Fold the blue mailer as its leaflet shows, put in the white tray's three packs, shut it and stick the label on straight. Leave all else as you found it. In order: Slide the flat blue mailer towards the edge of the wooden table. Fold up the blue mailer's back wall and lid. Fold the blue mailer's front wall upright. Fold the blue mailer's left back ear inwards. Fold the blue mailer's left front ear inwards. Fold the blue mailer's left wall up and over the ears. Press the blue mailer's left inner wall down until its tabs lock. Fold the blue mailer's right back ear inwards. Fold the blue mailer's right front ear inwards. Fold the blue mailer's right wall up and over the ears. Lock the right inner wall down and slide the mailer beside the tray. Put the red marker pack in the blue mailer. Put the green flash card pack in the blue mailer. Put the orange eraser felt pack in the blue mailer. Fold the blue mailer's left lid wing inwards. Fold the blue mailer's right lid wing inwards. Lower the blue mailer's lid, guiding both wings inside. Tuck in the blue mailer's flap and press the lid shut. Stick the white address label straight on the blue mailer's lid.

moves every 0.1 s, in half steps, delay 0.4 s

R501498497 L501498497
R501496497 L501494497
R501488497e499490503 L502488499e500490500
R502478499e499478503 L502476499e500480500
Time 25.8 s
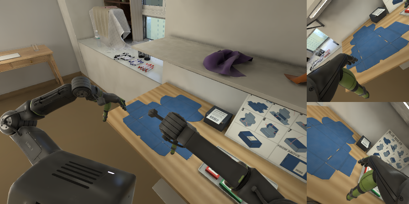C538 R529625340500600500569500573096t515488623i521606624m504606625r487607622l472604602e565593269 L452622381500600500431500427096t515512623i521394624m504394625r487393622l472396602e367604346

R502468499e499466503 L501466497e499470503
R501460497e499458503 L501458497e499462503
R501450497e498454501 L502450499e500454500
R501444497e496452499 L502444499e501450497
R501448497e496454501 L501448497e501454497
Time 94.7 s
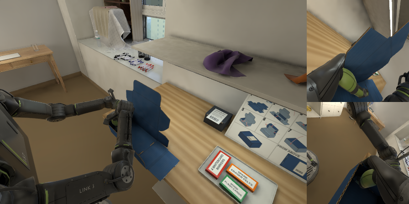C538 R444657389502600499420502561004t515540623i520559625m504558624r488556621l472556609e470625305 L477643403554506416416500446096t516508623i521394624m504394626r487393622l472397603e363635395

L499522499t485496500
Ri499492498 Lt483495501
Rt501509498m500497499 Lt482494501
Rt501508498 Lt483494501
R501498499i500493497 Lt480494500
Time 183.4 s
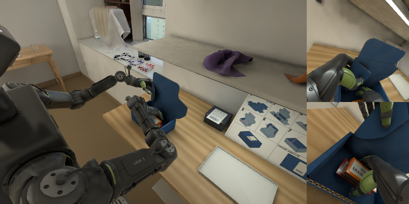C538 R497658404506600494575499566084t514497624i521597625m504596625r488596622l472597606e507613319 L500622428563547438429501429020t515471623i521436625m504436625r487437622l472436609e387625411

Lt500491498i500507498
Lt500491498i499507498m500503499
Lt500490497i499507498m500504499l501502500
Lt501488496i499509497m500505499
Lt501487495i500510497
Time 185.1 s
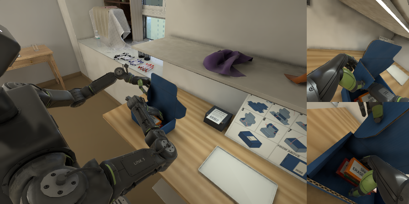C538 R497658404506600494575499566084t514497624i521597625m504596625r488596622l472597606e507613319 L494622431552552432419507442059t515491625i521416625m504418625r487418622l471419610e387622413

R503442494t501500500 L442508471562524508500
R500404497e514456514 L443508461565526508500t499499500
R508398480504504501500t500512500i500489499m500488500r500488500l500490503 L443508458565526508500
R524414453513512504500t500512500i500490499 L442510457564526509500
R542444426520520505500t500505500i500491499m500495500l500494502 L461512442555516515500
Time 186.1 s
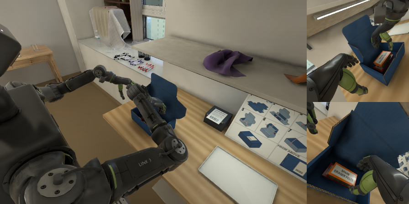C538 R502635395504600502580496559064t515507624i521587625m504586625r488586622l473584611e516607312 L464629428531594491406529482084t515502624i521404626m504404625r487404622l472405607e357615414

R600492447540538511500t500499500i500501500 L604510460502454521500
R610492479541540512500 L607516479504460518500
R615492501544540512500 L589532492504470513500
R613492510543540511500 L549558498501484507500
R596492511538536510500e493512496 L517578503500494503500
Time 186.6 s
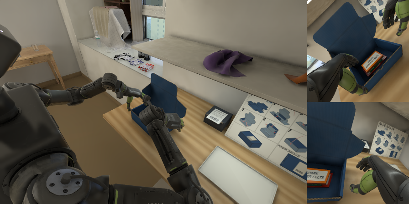C538 R522633369499594533595490531057t515511624i521582625m504585625r488585622l473583611e526613277 L480632406506600504412507453084t515503624i521404626m504404625r487404622l472405607e390622413

R571492511530526507500 L500586503
R541494507518516504500 L496576501
R517496503507508501500 L497558500
L497542500
R497498500 L497532500
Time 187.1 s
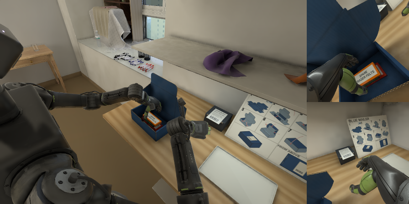C538 R553631369507575566600497492059t515510624i521584625m504584625r488585622l473583611e524617265 L499645403494600506425499434084t515502624i521404626m504404625r487404622l472405607e413622404

L497522500
hold
hold
hold
hold
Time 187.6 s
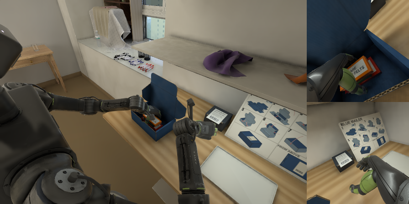C538 R559630370511569571599500485059t515510624i521584625m504584625r488585622l473583611e524618266 L499659403495600507424501435083t515503624i521405626m504404625r487404622l472405607e409628401

Li501498499
hold
R496498504 Lt502499500
Lt502498501
Li501497500
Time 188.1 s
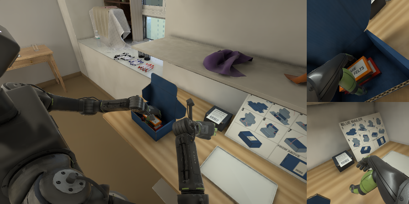C538 R559630370511570571599500485059t515510624i521584625m504584625r488585622l473583611e524618266 L499659403496600507425501434084t514503624i520405626m504404625r487404622l472405607e409628401

hold
hold
R506502523503516500500 Lm501500501
R510504547504530499500
R496504564504530499500 L493516501t503498500m501500501
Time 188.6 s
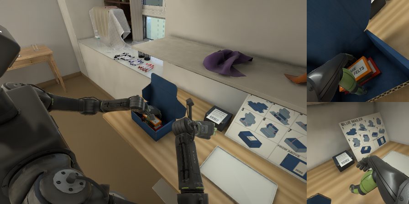C538 R559630370511570571599500485059t515510624i521584625m504584625r488585622l473583611e524618266 L499659403495600506424500434084t514503624i521404625m504404625r487404622l472405607e409628401

R481502562503522497500
R464500546501512499500e483506560 Li500501501m500499501
R451500524501506499500e488506535 Lt502496501m500498501
R449498500501508499500e486512517 Li500502500
R448500485500510500500e486516506 Lt502496501m500498501
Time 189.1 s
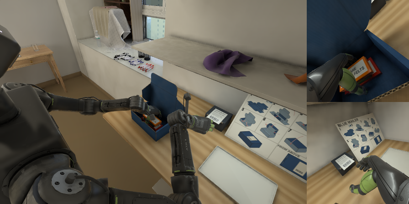C538 R560631380524567570594500467059t515510624i521584625m504584625r488585622l473583611e521621280 L499659403495600507424501434086t515504624i521402625m504405625r487404622l472405607e409628401

R449500481500508500500e487514502 Lt503496501i500502500
R449498481500506500500t501496500e490514499
R450494482499500499500e493510493 Lt503496501
R455492486499488499500t501496500e498506484 Li499501500
R462488499499470499500e510496470 Lt503495501
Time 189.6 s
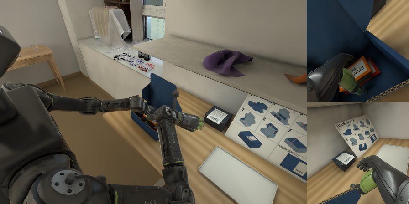C538 R548631382531567568591500459057t514512624i521584625m504584625r488585622l473583611e517624288 L499659403495600507425501434085t514503624i521403625m503404625r487404622l472404607e409628401

R469486512499454499500e519488460
R478482523500442497500e525478452 Lm501499500
R482484530500434497500t499497499e528470449
R488484533503432497500e528466449 Lt503495500
R490486533507432499500e528460455
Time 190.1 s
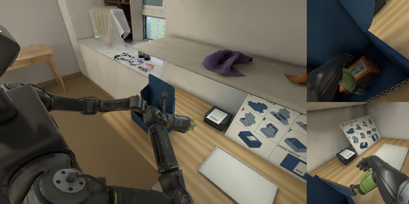C538 R537629380522567571596499472059t516510625i521584625m504584625r488585622l473583611e517626284 L499659403495600507424501435084t515503625i521404625m504404625r487404622l472404607e409628401

R489486531508430500500t501495500
R489486531510432501500 Lm501500501
R492488528510440504500t503496500 Li501501500
R493490524509450506500e516468513
R493492521507456504500t503498501e504490524 Lt503494501
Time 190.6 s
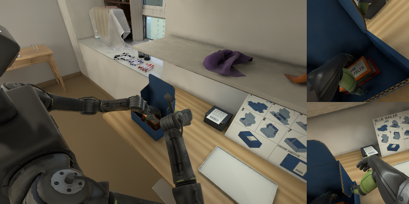C538 R531626388478565573594496533059t513510624i521584625m504584625r488585622l473583611e524618271 L499659403495600507424501435085t515503624i520404625m504403625r487404622l472404607e409628401

R490492521507458504500t503499501e497504537 Lm501500501
R489492520507464504500t502502501i500499500r500496500l499500498 Lt503494502
R483490520509476506500t502512500i500495500m500498500 Li500500501m501501501
R480490517507490507500t502521499i500491500m500495500r500494500l500497498
R482492513503502506500t503529496i500487499m500493499
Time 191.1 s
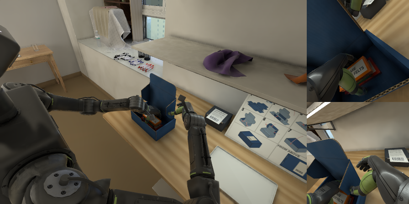C538 R528624394442559556567494574063t514506624i521584625m504584625r488585622l473583611e529608272 L499659403495600507425501434085t515503624i521404625m504403625r487404622l472404607e409628401

R487496510501506504500t503524496i500488499m500493499r500496500l500497500 Lt502496501
R492498509501508504500t502515497i500488499m500492499r500496500l500495500 Lt501494501i500502500m500501500
R490498510500508506500i500488498m500492499r500491500l500490500 Lt501489501i500505500m500503500
R489498511499508504500t501508498i500489498m500492500r500490500l500490500 Lt501485501i500507500m500504499
R489496511500508503500r500492500l500493500 Lm500504500
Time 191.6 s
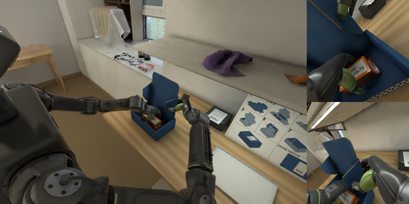C538 R524621397432553551556493582035t514526623i521575625m504578625r488579622l473581609e527611279 L499659403495600507425501434084t515503625i521404626m504403626r487404622l472404607e409628401

R490496510500510503500t501507498i500496499 Lt501487501i500506501
R493498507497512503500t502509497i500495499m500496499r500496500l500496500 Lt501491501i500503501m500500501
R494498509497512503500t502508498 Lt501496500i501501500m500499500
R494498509499512504500t502510497i500493499m500496499e504490501 Lt501499500i501500500m500498500
R496498510499514504500t502511496i500492498 Lt501500500i501499500
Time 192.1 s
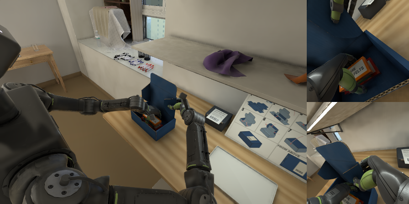C538 R523621400434550556563495578016t514535622i520564623m504568624r488567622l473570609e527611279 L499659403495600506425500434078t514500625i520407625m504407625r487404622l472404607e409628401

R496498507497514503500t502513495i500490497m500495499r500497500l500497500 Lt501501500m500498500
R493498507499514501500t503513495i500489497m500495499r500496500l500496500 Lt501502500i501498500
R493498507501514501500t503513495i500488496m500495499
R492498506501512501500t503514495i500487496m501496499r500497500l500497500 Li501497500m500499500
R492498506501512501500t503515494i499487495m501495499r500497500 Lt501502500
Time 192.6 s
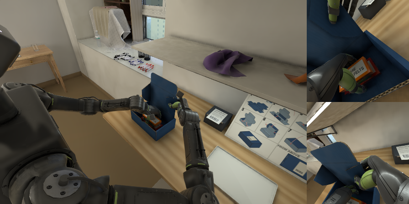C538 R523621402440549563572499569005t514541620i520560623m504563623r488564622l473566609e528609279 L499659403495600506425500434077t514498625i520407626m504406626r487404622l472404607e409628401

Ri499486495m500494498r500495498l500498500
Rt503516494r500494498l500499500
R496498501m500494498 Lt501500500
Rt504517493m501494498l500498500
hold
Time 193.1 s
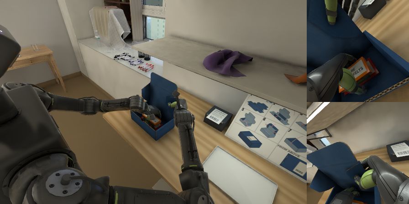C538 R523621403447547570580500560002t513542620i521559624m505560623r488561622l473562609e526612279 L499659403495600506425501434082t514501624i520404626m504404625r487404622l472404607e409628401

hold
L493494499
L493468499t501495500i501503500m500505500r500504500l500504502
Rt503517493m500493497r501495498l501498499 L496428499m500505500e517472517
L493402499t500490500i500509500m500510500r500509500l500508502e521460524
L476398499500504497500t500495500i500510500m500505500r500510500
L455410500500512494500t500495500i500509500m500505500r500504500l500504500
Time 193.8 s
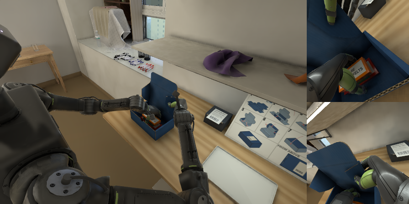C538 R523621403446547570580500561002t514541621i521558624m505559624r487559622l473561609e526613279 L498658403494600506425500434082t515501624i521404626m504404625r487404622l472404607e409628401

Rl499500500 L422440505499522490500t500496500i500503500m500505500r500504500l500500499
L395470512496530487500t500499500i500499500m500501500l499499499
L387484532498536482500t500493500i500503500m500502500l499498498
L396488552500542477500t500498500i500502500m500502500l499496498
Rt503516494m500493496l501499500 L410490571504546476500t500492500i500503500m500503500l499498498
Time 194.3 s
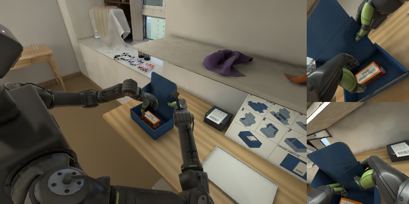C538 R523621403446547570580500561002t514541621i521558624m504559624r488559622l473560609e526613279 L492635403498600507421503439062t515492624i521416626m504414625r487414622l473417611e410621407

L427488585507548473500t500496500i500504500m500505500r500505500l500501499
L455486585507544470500t500489500i500512500m500512500r500512500l500512500
L486482579507538467500t500497500i500502500m500501500r500507500l500507500
L527480561504528467500t501485497i500507498m500504499r500506500l500506500
Rt502517493i500486495m500492496l499500500 L557480539503520469500t500497500i500505500m500505500r500505500l500504500
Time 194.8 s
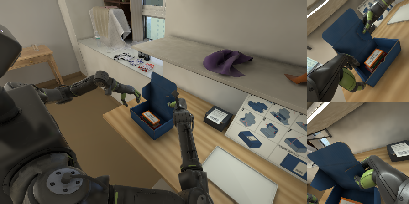C538 R522621403447547570580500560002t514541621i521558624m504558623r488559622l473560609e526613279 L466631416519598504406520473052t515485624i521419626m504418625r487417622l472415609e369619415

L561484512503512477500t500498500i500505500m500505500
L547488493501504487500m500505500
Rt501510497i499491497m501494497 L532492479501498493500t500492498i500505499m500502499
R497498497501500499500t501509497 L522496472500494497500t500501500i500501500m500501500
R493502493506500494500 L508502474500494500500
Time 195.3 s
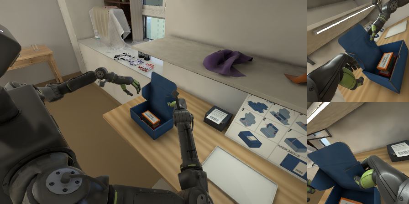C538 R522621403447547570580500560002t514541622i522558624m504558623r488558622l473560609e526613279 L471626433547588499412547501031t515474624i521429625m504428625r487429622l472426609e357615414

R489506489510500490500t501511496i499492497r500497499 L497504483500496500500i500497500
R484506485514498486500t501513496i499490497m500493497 L489508486500496500500t500502501m500501500
R481508482517498480500t501515495i499489496 L486508486500494500500i500498500
R479512479520498477500t502518493i499487495m500491496r501496498l501499500 L486512486500492500500
R477514478521496479500t502519492i498485494r501495498 L486514486501492501500
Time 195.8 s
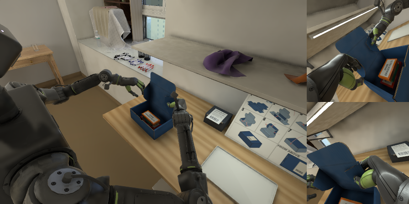C538 R522621403448546572579496561003t514540622i522557625m505558623r488558621l472560609e526614278 L478626428550586501414550498029t515475624i521432625m504430625r487430622l472428609e363619414

R479518479521496479500t501519492i498484493m500489495 L486514486501494501500
R479520479521498476500r500496498 L487514485500494500500
R477524480521498479500 L489516486500494500500
R480526480521496479500 L489516486500494500500
R483528483520496480500 L490516487500494500500
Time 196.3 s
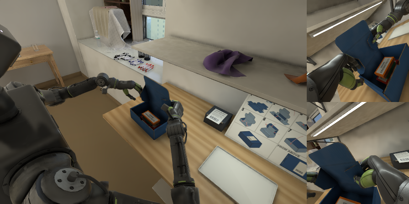C538 R517622398454542578575470560002t515541622i521558625m504558624r488558621l473559609e521622271 L474629425550587504414550493031t515476625i521430625m504431625r487430622l472428609e359621411

R484530485518498481500 L490516487500494500500
R489528486515500484500 L493514490500494500500
R491526489511500489500 L494508494500496500500t500505500i500494501m500494500r500494500l500495500
R497522494506500494500 L486490506t500513500i499484500m500487500r500489500l500487500
R500516497 L479470516501498501500i499483500r500489500
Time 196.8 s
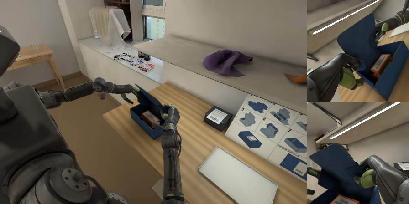C538 R512626394460533585564443552002t514540623i521557625m503558624r488558621l473559609e513632266 L471634422550586507414550488031t515476625i521430625m504431625r487430622l472428609e354623408

L478444520499496507500i499486499r500492499l500493500
R501514499497500503500m501489494r501497499 L482420521497494514500i500492499
L489402520496490518500i501501500
L500394514493486524500i501506500
L516394507492480528500
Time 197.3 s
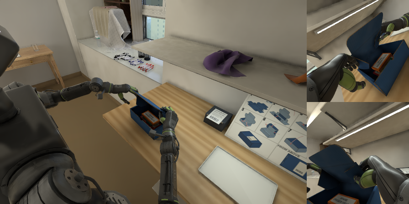C538 R511628393462529588558433547002t514540623i521557625m503558624r488558621l473559609e508637265 L467632424549587508414550485055t515487625i520416626m504419625r487420622l472416609e351622407

L532402495490476530500
L559428477489468528500
L583458458489462526500i500501500
L596478448487460524500
L597488444489462523500
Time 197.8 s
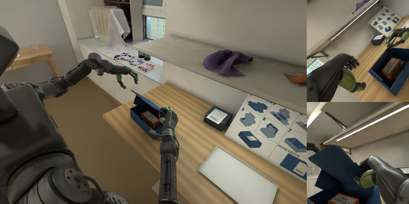C538 R511628393462529588558434547002t514540623i521557625m504557623r488559621l473559609e508637265 L466605428529595508409530471057t515489625i521417625m504418625r487417621l472415610e364610419

Rt501519492i499486494m501488493r500498499l499499500 L591498438492468517500
L582506437494476511500e597452467
L560510447497486506500e559462477
L536510463e535490481
R503512500 L517508480e517504489
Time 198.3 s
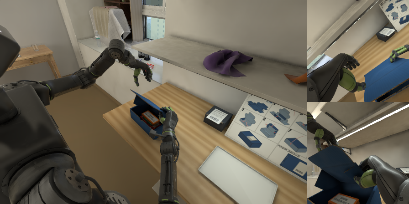C538 R511628393462529588558434547002t514540623i521557625m504557623r488559621l473559609e508637265 L489597416504600502421504439057t515489625i521418625m504418625r487417621l472415610e406596421

Rl500498500
hold
hold
hold
hold
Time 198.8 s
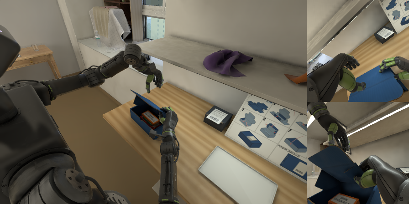C538 R511628393462529588558434547002t514540623i520557625m504557623r488559621l473559609e508637265 L501600405500600500427500432057t515489625i521418625m504418625r487417621l472415610e422590414

L497498503
Rr500499500l500497499
hold
hold
L487510490503502497500
L474520483506502494500
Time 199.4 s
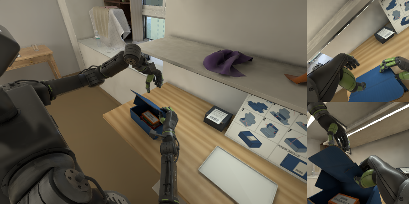C538 R511628393462529588558434547002t514540623i520557625m504557623r488559621l473559609e508636265 L500599406501600500427500432057t515489625i521418625m504418625r487417621l472415610e421590414

L469526480507502493500
L469526480507504493500
L469528478507504493500
L469530480506504494500
L474534483503504494500
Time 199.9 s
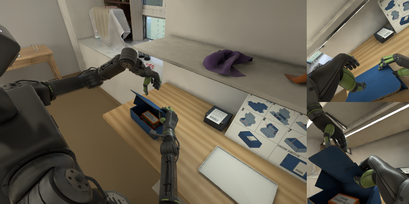C538 R511628393461529588558434547002t514540623i520557625m504557623r488559621l473558609e508636265 L497602404503600503426505433057t515489625i521418625m504418625r487417621l472415610e419593415

Rt502522491i501489496l501497499 L480538486503502494500
Ri501492497 L486542489503500497500
Rt504525490i500494498 L491544494504500499500t498504500
Ri500497498r500498499l500497499 L501544501504500496500
Rt507528489i500499499 L509546508506500494500t499504499
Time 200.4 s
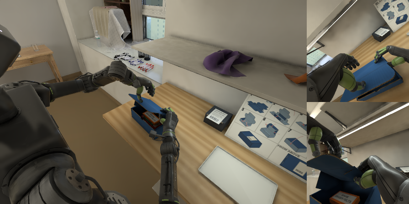C538 R511629393462530587558434548002t512537624i520553623m504556622r488559621l473560609e508636265 L490611399510599508424513436053t516486625i521418625m504418625r487417621l472415610e411601417

Rt509529488 L516542515507500493500
Rt511530488i499495498m501493496r500498499l500495499 L521538521506500494500
Rt513530488l499495499 L523536520499500501500t501497500e499506499
Rt514531487 L521532518490500510500t502495501
Ri500498499m500494497r500499500 L514520511t502493501
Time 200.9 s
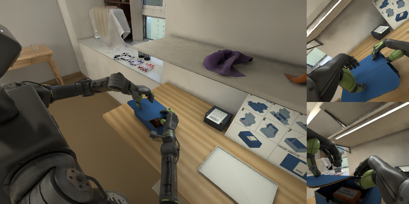C538 R511630393462530587558434548003t507533624i521549622m504554621r488561621l473563610e507636265 L491622399514598512425518437059t514492624i521418625m504418625r487417621l472415610e406608416

Rt515531487l498496499 L506508506499500501500t503491501
Lt504489501
Rt516530488r500498499 L499504501501498499500t504487501
Rt517531487m500495497 Lt504486500
Lt505486500
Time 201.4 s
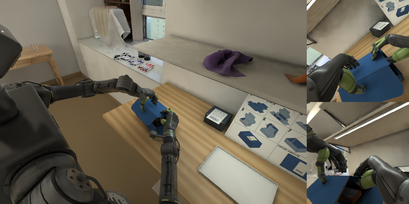C538 R512630393463531588558434548002t507533624i520546621m505554621r488561621l473563609e507637265 L495628403510599508424513437064t512496624i521418625m504418625r487417621l472415610e406609416

Rt517531487m500495498r500499500l498496500 Lt505486500
Rt518531486i500497498 Lt505486500
Ri500496498 Lt505487500
Rl498496499 Lt505488500
Rt518530487l498495499 Lt505489500
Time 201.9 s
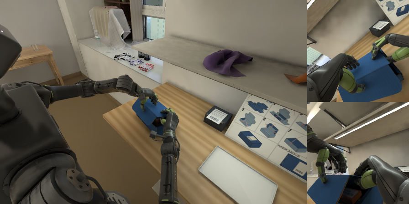C538 R512630393463530588558434547002t508533624i520547621m505554621r488561621l473563609e507637265 L495628403509599508424512436059t513492624i521418625m504418625r487417621l472415610e406609416

hold
Lt505491500
Lt505493500
Lt506494500
hold
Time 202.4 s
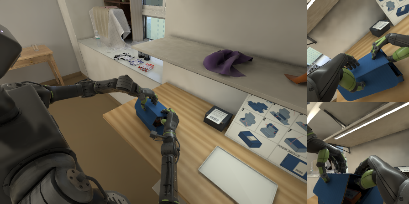C538 R512630393463530588558434547002t509534624i520548621m505554621r488561621l472562609e507637265 L495628403510599508424512436054t514486624i521418625m504418625r487417621l472415610e406609416

Rt518531486i500494497m500495498 L501506501t506495500
L510508504503504497500t506496500
L520512511506510494500
L524514513506512491500t506496500
Rt518531486m500496499r500497499l499497500 L526514514506512491500
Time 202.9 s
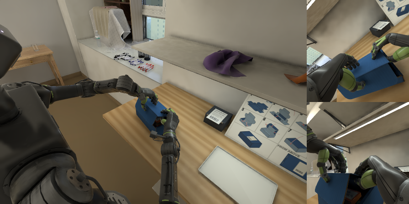C538 R512630393463530588558434547002t509534624i520548621m505554621r488560621l472561609e507637265 L495628403510599508424513436053t515485624i521418625m504418625r487417621l472415610e406609416

Ri498491495 L517508511504510493500t504494500
Rt514529486i498488494l500499500
Lt501494500
Rt513528487l501498500 L501498501t500495500
R499498499500500500500 Lt499495500
